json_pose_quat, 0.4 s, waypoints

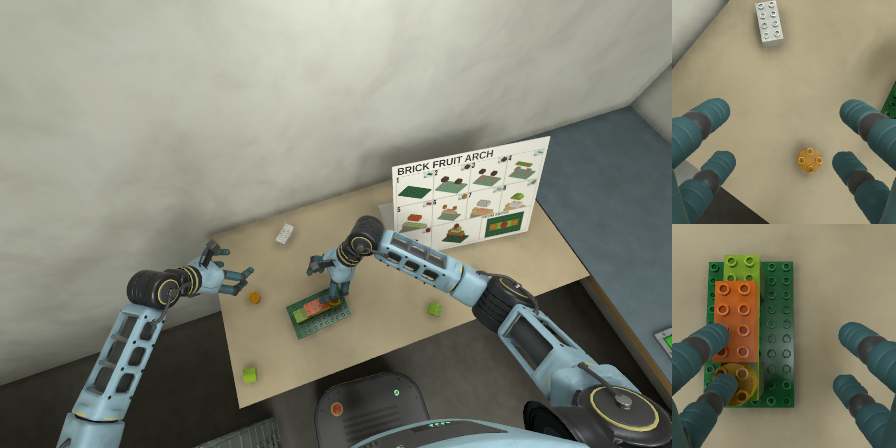R 451 70 881, -11 51 -85, 98 20 -1, 63, tips 19 -40 131, 19 40 131, -19 40 131, -19 -39 133. L 523 272 949, 37 -44 -82, -77 -64 0, 64, tips 19 40 131, 19 -40 131, -19 -40 131, -19 40 131. Base. Camera 205 71 1708, 44 -8 -89, -24 -97 -3
{"right": {"position": [0.451, 0.070, 0.881], "rotation": [0.215, -0.610, -0.744, -0.170], "gripper": 0.063, "thumb": [0.019, -0.040, 0.131], "index": [0.019, 0.040, 0.131], "middle": [-0.019, 0.040, 0.131], "ring": [-0.019, -0.039, 0.133]}, "left": {"position": [0.523, 0.272, 0.949], "rotation": [0.126, 0.864, -0.404, 0.274], "gripper": 0.064, "thumb": [0.019, 0.040, 0.131], "index": [0.019, -0.040, 0.131], "middle": [-0.019, -0.040, 0.131], "ring": [-0.019, 0.040, 0.131]}, "base": [0.000, 0.000, 0.000]}

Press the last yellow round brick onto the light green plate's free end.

{"right": {"position": [0.451, 0.068, 0.883], "rotation": [0.213, -0.614, -0.740, -0.174], "gripper": 0.064, "index": [0.019, 0.041, 0.131], "middle": [-0.019, 0.039, 0.131], "ring": [-0.019, -0.040, 0.131]}, "left": {"position": [0.522, 0.272, 0.949], "gripper": 0.066, "thumb": [0.019, 0.044, 0.131], "index": [0.019, -0.044, 0.131], "middle": [-0.019, -0.044, 0.131], "ring": [-0.019, 0.044, 0.131]}, "base": [0.000, 0.000, -0.001]}
